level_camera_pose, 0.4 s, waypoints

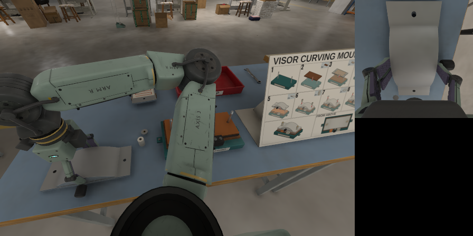R -277 395 176, 0 100 -1, 17 -1 -99, 100. Base. Head -10 48. Camera 1285, 0 74 67, 100 0 0
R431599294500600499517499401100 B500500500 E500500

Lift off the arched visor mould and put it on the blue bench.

R431599294500600500517500401110 E504499
